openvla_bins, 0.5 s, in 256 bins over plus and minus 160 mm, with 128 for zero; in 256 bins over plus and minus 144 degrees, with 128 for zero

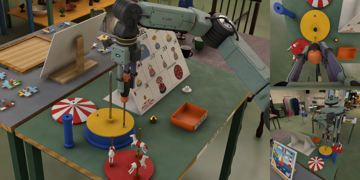R -33 -19 1185, -4 85 52, 56 -41 71, 31. Base. Camera 835, 4 -85 -52

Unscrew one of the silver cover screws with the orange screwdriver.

127 128 129 126 173 156 46 128 128 128
